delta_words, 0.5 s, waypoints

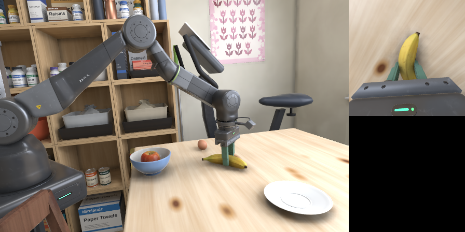R 176 318 733, 0 100 0, -63 0 -77, 37. Camera 338, -1 18 98, 100 8 0

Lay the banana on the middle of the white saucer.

R right 19 up 54 near 41 close 3
